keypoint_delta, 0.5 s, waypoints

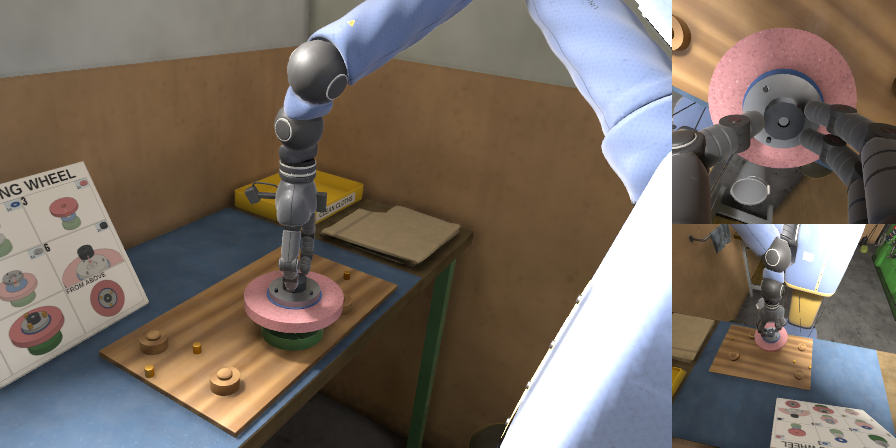R -39 489 854, 1 100 2, 9 -2 100, 36, tips 0 -31 177, 15 29 178, -15 27 178. Base. Camera 632, 3 42 91, 100 -7 0

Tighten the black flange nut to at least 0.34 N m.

R500504500500500519500500481t500506498i500495499m500497499 B500500500
